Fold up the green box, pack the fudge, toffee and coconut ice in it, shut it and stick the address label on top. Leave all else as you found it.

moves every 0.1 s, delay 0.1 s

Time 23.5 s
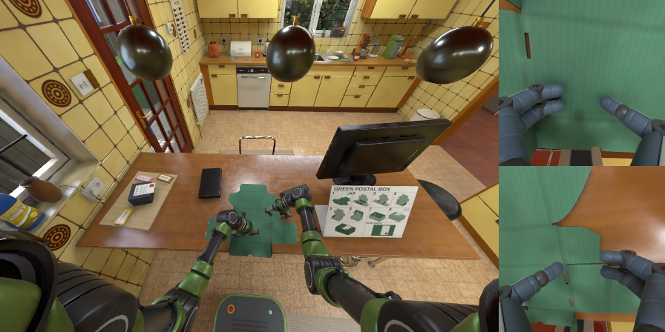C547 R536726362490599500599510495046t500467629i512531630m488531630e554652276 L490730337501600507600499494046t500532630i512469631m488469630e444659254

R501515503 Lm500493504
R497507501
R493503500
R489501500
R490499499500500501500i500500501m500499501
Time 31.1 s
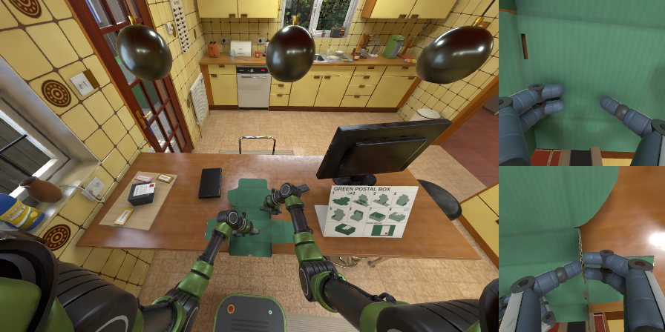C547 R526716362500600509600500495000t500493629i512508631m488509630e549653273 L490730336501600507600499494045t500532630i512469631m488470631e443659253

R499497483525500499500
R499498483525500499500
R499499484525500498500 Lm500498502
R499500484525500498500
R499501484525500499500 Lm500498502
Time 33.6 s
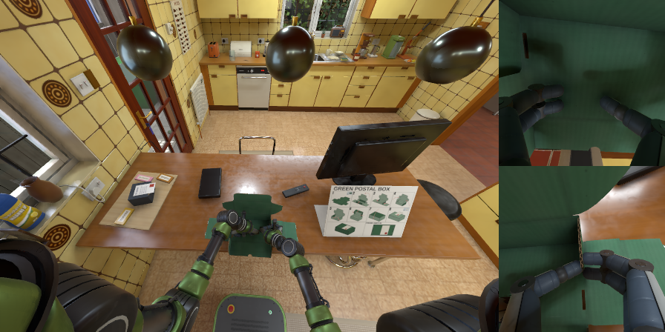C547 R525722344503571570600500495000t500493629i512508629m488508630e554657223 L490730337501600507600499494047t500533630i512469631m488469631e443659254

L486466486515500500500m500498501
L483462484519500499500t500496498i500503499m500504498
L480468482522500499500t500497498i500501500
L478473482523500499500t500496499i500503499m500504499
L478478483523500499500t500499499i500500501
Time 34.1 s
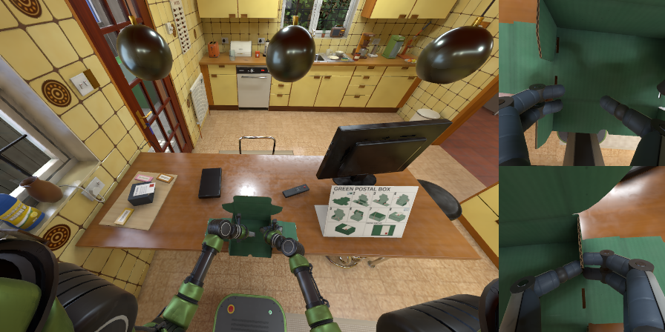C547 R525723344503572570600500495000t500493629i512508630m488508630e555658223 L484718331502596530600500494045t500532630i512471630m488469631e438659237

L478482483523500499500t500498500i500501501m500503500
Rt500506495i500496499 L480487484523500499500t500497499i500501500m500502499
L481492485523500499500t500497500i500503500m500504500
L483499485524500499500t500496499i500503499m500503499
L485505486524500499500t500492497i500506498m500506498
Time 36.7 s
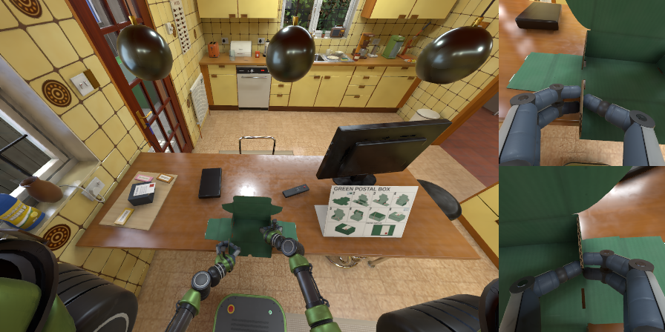C547 R525723344504572569600500495000t500493628i512508630m488508630e555658223 L471720322505550586600500495000t500508629i512491631m488492630e428648205

Rt500506497i500496500m500495497
Lt500484487i500515491
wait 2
L502498502493501501500
L502497505486501501500
L501496508480501501500
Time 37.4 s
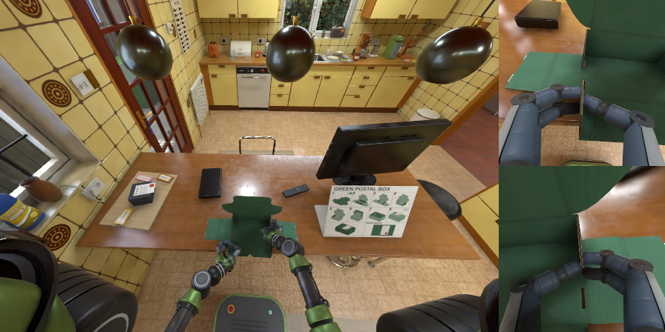C547 R525723344504572569600500495000t500493629i512508631m488508630e555658223 L471720323505553585600500494000t500507628i512492630m488493630e428648205

L500497509477500501500
L499497509476500502500
L499498510476500502500
L500498510476500502500
L500499510476500502500
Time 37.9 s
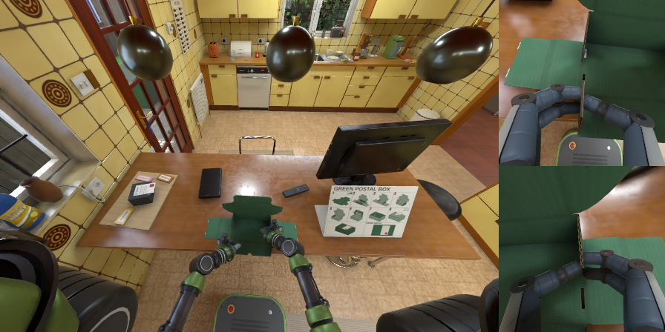C547 R525723344504572570600500495000t500493629i512508631m488508630e555658223 L471719326504576565600500494000t500507628i512493629m488493630e433651209

L500499510476500501500
L500500510475500501500
R500503499499500500500 L501501510475500501500
L501501510475500501500t500484489i500514493m500514490
L501502510475500501500
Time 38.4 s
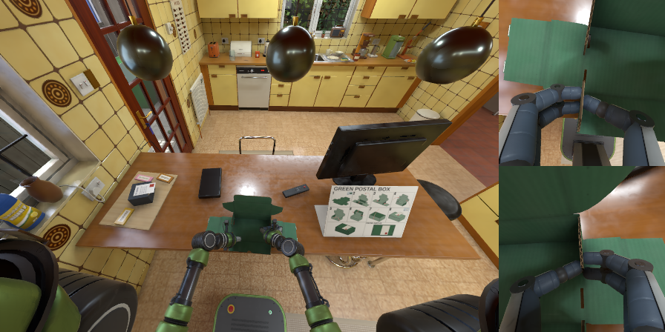C547 R525723344504572569600500495000t500493629i512508631m488508630e555658223 L471720329502593537600500494000t500507627i512492629m488492630e437656223

L501503510475500501500
L502504509476500501500
L502505508477501501500
L501505505483501500500
Lt500485489m500515489
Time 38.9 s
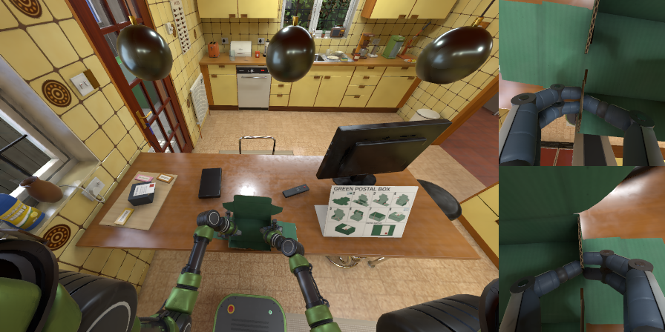C547 R525723344504572569600500495000t500493629i512508631m488508630e555658223 L471720332500600507600501495000t500507627i512492629m488493630e441659243

hold
hold
L501503498
hold
L501505502499501500500t500488493i500511496m500512491
Rt500505497 L501508510500503499500t500491495i500508497m500510492
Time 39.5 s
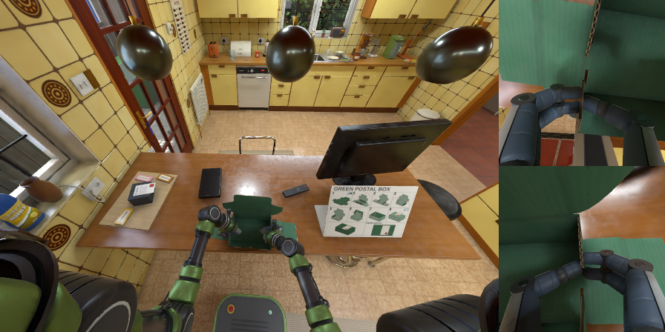C547 R525723344504572569600500495000t500493629i512508631m488508630e555658223 L471720333499600501600501495000t500507627i512492629m488493630e441659248

Rt500504497m500496497 L500511514502504499500t500493497i500506498m500508494
Ri500497499m500496498 L500514514503503499500t500495498m500507495
L501515512505502499500t500496499i500505498m500506497
L501516509506501499500t500497500
Rt500504498 L501515506506501499500m500505499
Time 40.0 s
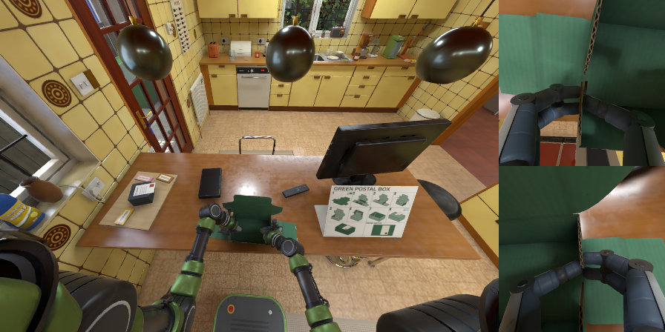C547 R525723344504572569600500495000t500493629i512508631m488508630e555658223 L471723338500600504600501492000t500507628i512491631m488493628e442659252

L501514504505501499500
R500503499503500500500 L501514503504501499500t500497499m500504499
R499503499509500499500 L501513502504501499500i500505497
R499503499515500499500 L501511502m500503499
R499503500519500498500 L501508500
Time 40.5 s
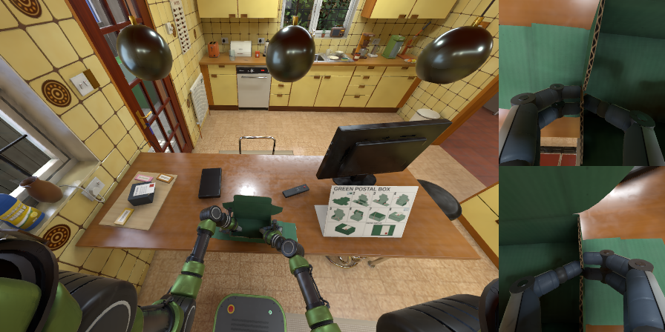C547 R525723344504570572600500495000t500493629i512509631m488508630e555657222 L471727340500599510600501491000t500508629i512491631m488493628e442659252

R501503499516500498500
Ri500496498m500497499
R501503500505500499500
R500502500
Lm500502500
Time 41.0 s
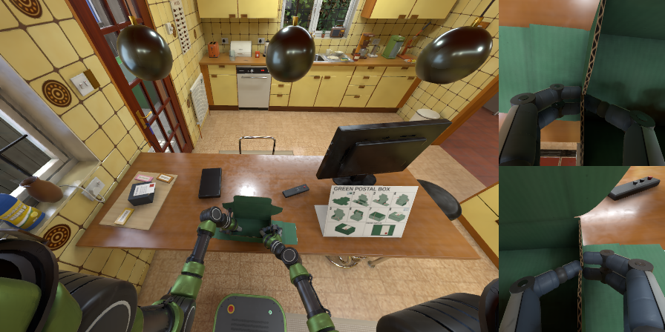C547 R525723344505555583600499495000t500493629i512509631m488508630e556657220 L471729341500599512600501491000t500508629i512492630m488493628e442659252

hold
hold
R499502500502500500500t500506496i500494496m500496498 Lt500495498i500506497m500504499
R500502500504500500500t500511492i500490493m500492495 Lt500494497m500504498
R500502500504500500500t500517486i500485489m500487492 Lt500498499i500502499m500501499
Ri500485490 Lt500501500i500499500m500499500
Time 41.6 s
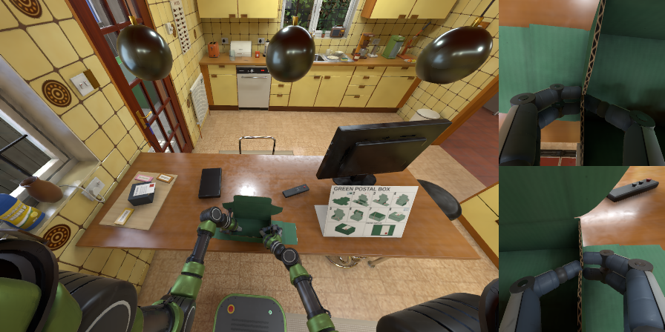C547 R525723344505553584600499494000t500493628i512508631m488508629e556657220 L471729341500599512600501491000t500508629i512492630m488493629e442659252

Lt500503500i500498500m500498500
R499502499502499499500 Lt500504500i500496500m500496500
Rt500516488 Lt500504500i500496500m500495500
Lt500511500i500489500m500489501
Li500491501
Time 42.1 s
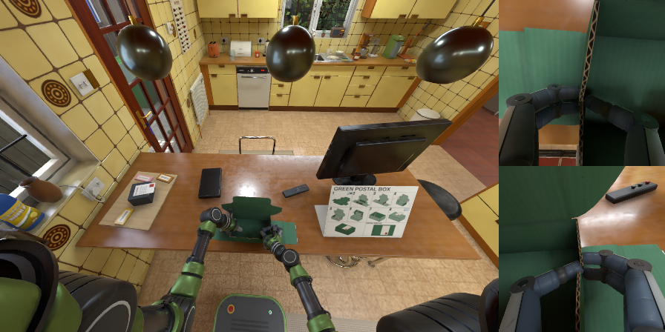C547 R525723344505552585600499495000t500494628i512507631m488508629e556657219 L471730340501599512600501491006t500512629i512488630m488490629e442659251

Lt500507501m500493502
hold
L500496500t500504500i500496500m500495501
L498478503499500499500t500506500i500494500m500494500
L495457507497500498500t500504500i500497500m500496500
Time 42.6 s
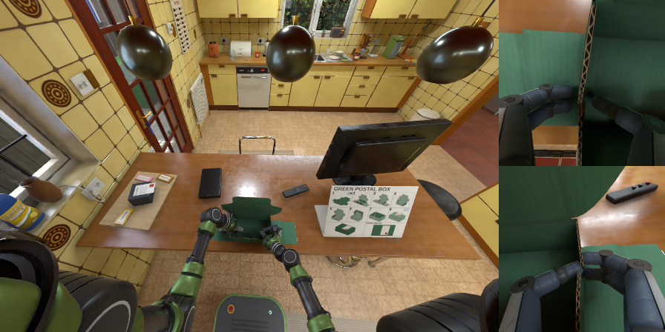C547 R525723344505552586600499495000t500494628i512507631m488508629e556657219 L471729340501599512600500491025t500522630i512479631m488480631e442659251

L489445512495500496500t500506500i500494500m500494500
L481446513494500496500t500504500i500496500m500496500
Ri500485489 L465464512494500495500t500505500i500494500m500494500
L451486509494500496500
L443510507495500497500t500503500i500497500
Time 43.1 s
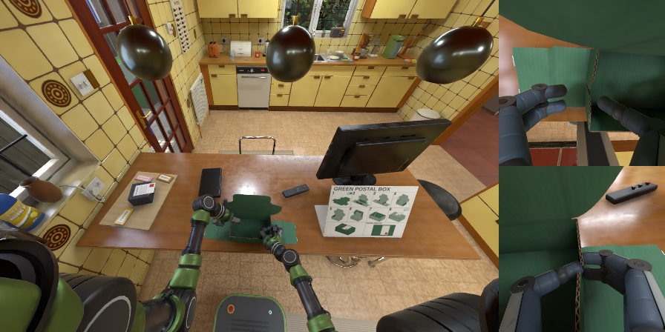C547 R525723344505552586600499495000t500494628i512507631m488508629e556657219 L466712344506600506599495491040t500529630i512472631m488472631e442659256

L443528505496500498500m500498500
L447540504496500499500
L453545502
L467535501
hold
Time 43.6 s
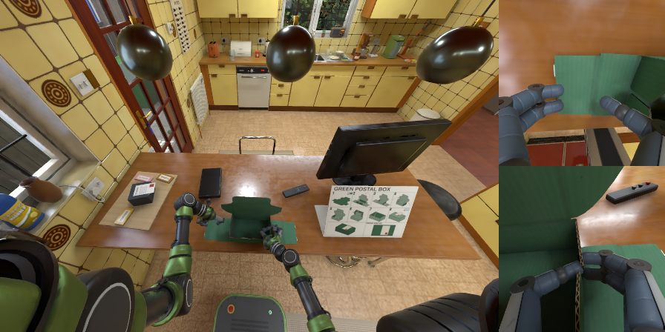C547 R525723344505552586600499495000t500494628i512507631m488508629e556657219 L444722347509600500599491491046t500532630i512469631m488469631e438657265

hold
hold
hold
hold
L500508495500499501500
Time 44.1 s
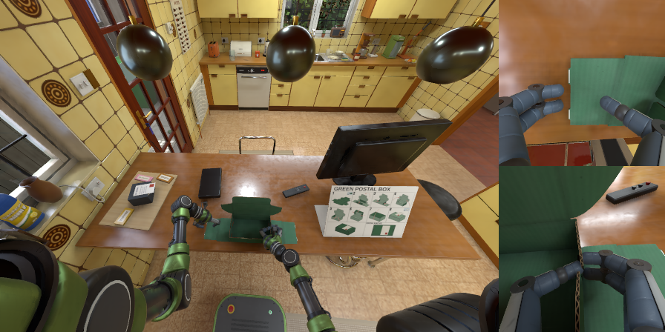C547 R525723344505551586600499495000t500494628i512507631m488508629e556657219 L440727347509600499599491491046t500532630i512469631m488469631e437657266

Rt500515489i500485488m500487493 L499515491500497502500
L500515491
L502509494
L507503496500499500500
L510502496500500499500
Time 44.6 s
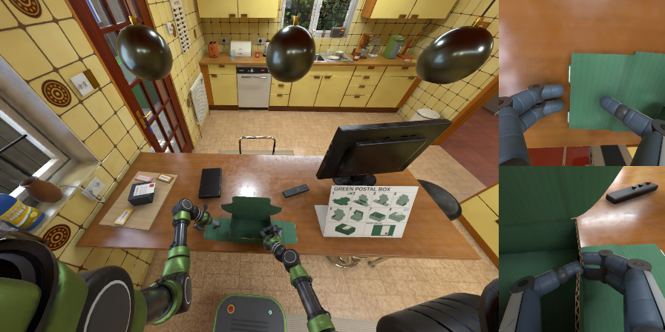C547 R525723344505552586600499495000t500494628i512507631m488508629e556657219 L440731345507600500600493494046t500532629i512469630m488469630e437657265

L510500497499500497500
L507496498
L505488499500500495500
L505480499500500494500
L509472499500500492500
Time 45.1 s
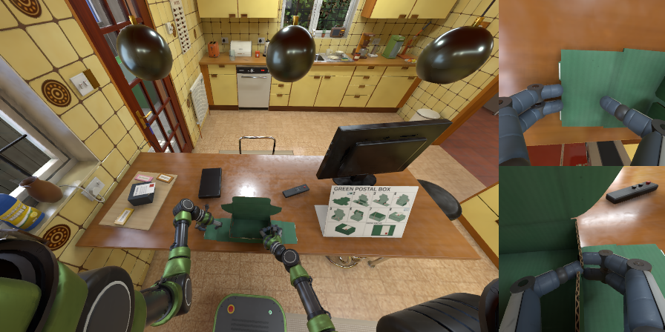C547 R525723344505552585600499495000t500494628i512507630m488508629e556657219 L443729345511599499599489494047t500532629i512468631m488468631e438658264

L514468498499500490500m500501500
L522468498499500489500
Ri500484487m500487494 L528471497499500490500i500504499m500504499
L535477496499500491500i500505499m500505499
L536484496500500493500i500507499m500507499
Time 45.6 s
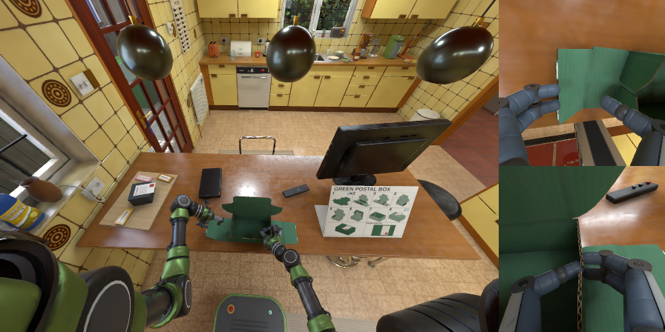C547 R525723344505552586600499495000t500494628i512508631m488508629e556657219 L449716345523597499597477494050t500532629i512465631m488465631e438658263

L518495497500501497500i500507499
L493506498500501502500m500505500
L473516500500500505500m500502501
L464524500500500507500i500501502
L466530500500500508500i500500502m500499502
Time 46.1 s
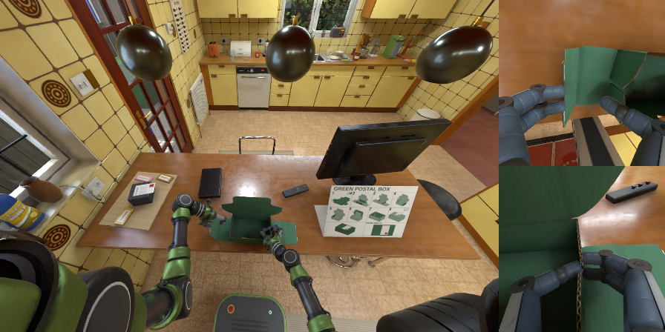C547 R525723344505552585600499495000t500494628i512507631m488508630e556657219 L450716345522597499597478494043t500532629i512472629m488472629e438658262

L471533500500500508500i500500502m500499502
L481524500500500506500i500499501m500498501
L490513500500500504500
L496504499i500498500m500498500
hold
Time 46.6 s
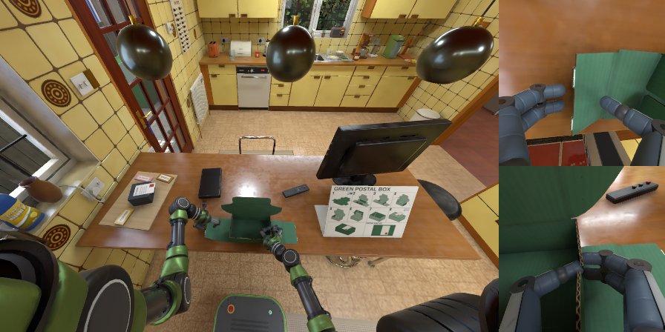C547 R525723344505552585600499495000t500494628i512507630m488508630e556657219 L441725345514599499599485494045t500532629i512471631m488470631e437657264

hold
hold
L510503498500499499500t500499500i500501500m500501500
L518505497500499498500t500496500i500505500m500505500
L520499497500500495500t500495500
L516489498500500492500t500495500i500506500m500505500
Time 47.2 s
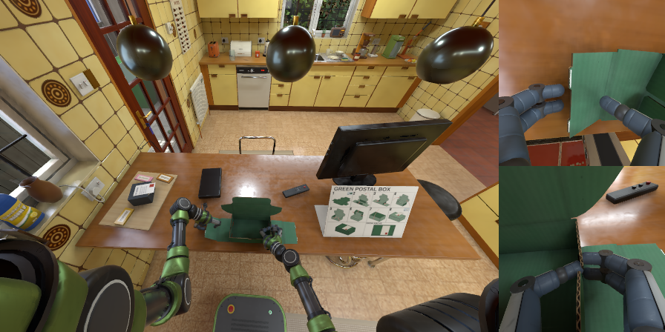C547 R525723344505552586600499495000t500494628i512507630m488508630e556657219 L443726344515599499599485494044t500531629i512470631m488470631e438658264

Rt500515490i500484486 L513483499t500495500i500506500m500505500
L512484498500500497500t500495500i500506500m500505500
L509489498t500499500i500501499m500501500
Lt500498499i500501499m500501499
Lt500496497i500503497m500503498
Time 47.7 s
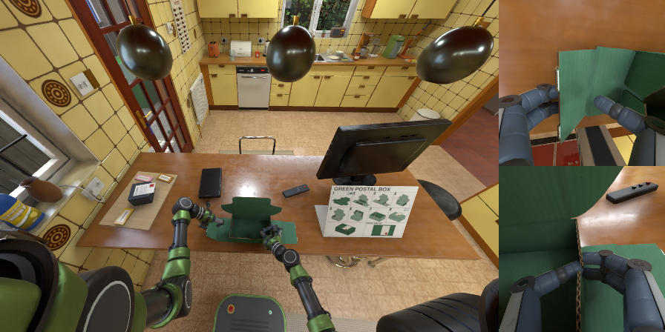C547 R525723344505552586600499495000t500494628i512507630m488508630e556657219 L449722344521598499598479494030t500524629i512478631m488477631e438658262

Lt500495497i500505498m500504498
Lt500493497i500506498m500505498
Lt500495497i500505498m500504498
Lt500493498i500507498m500506498
Li500507499m500506499
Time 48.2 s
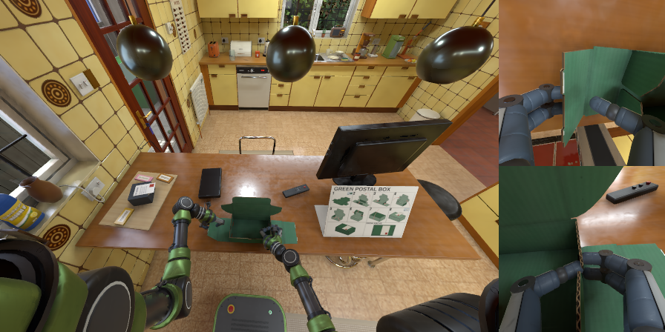C547 R525723344505552586600499495000t500494628i512507630m488508630e556657219 L449721344521598499598479494019t500517626i512481629m488481629e438658262

Lt500495499i500506499m500505499
Lt500496500i500505499m500505500
Lt500496500i500505499m500505500
Lt500497500i500505499
Lt500497500i500505500m500504500
